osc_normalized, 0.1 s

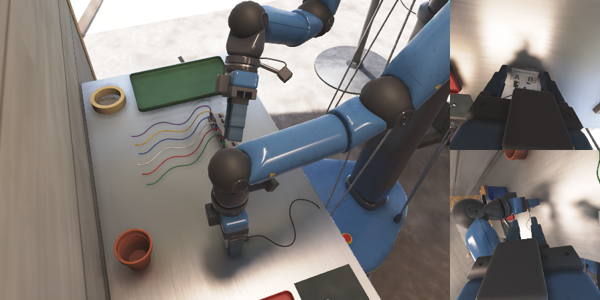R 560 105 186, 40 56 -72, -11 -75 -65, 26. L 620 222 15, 0 0 -100, -15 -99 0, 72. Camera 778 559 729, -26 -59 -76, -91 41 0

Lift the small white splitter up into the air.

[0.000, 0.000, 0.000, 0.000, 0.000, 0.000, 0.44, 0.000, 0.000, 0.000, 0.000, 0.000, 0.000, 0.32]
